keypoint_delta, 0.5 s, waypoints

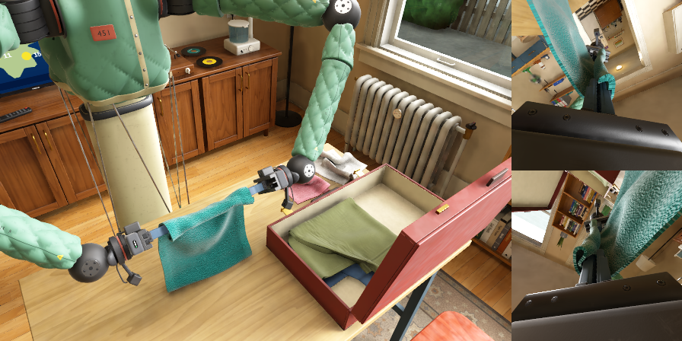R -200 698 641, 83 0 55, -40 69 60, 4. L -32 699 755, -83 0 -56, 41 -68 -60, 4. Base. Camera 939, 0 63 78, 100 -1 0

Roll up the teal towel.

R478547533502499497498504504 L478547534503500496498503504 B500500500
